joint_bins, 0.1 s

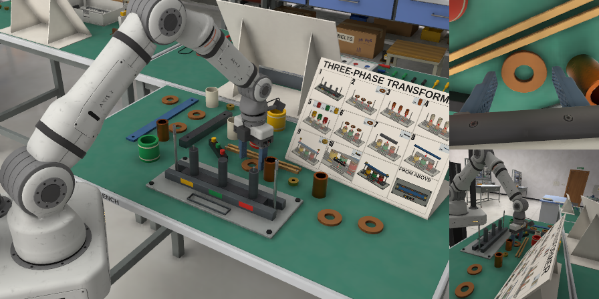R joints -27 44 92 0 44 2, 583 266 824, -1 0 -100, 42 -91 0, 68. Torso joints 455. Base. Camera 211 -916 1620, 20 83 -52, 97 -24 0

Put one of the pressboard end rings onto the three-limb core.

128 129 128 128 128 128 111 128 128 128 128
